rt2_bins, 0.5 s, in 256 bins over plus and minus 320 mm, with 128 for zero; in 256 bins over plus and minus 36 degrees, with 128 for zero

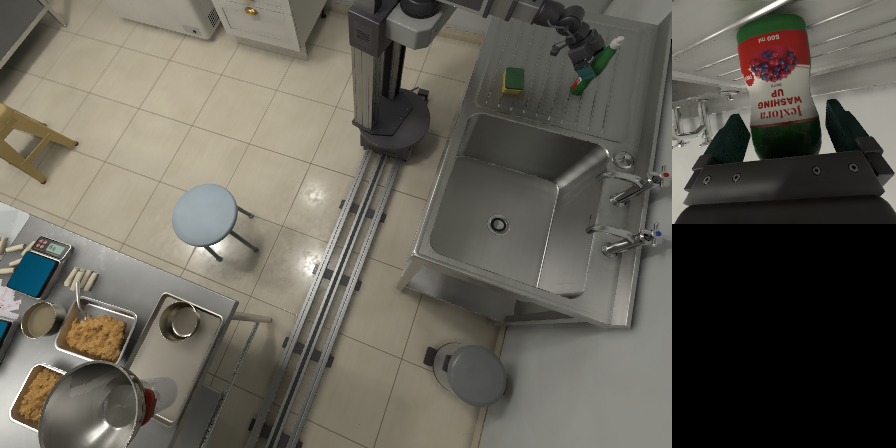R 702 37 1003, 81 0 -59, 0 100 0, 94. Base. Camera 540 -1135 1997, -24 21 -95, 82 57 -8

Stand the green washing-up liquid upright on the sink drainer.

0 109 128 128 128 128 128 0 128 128 128
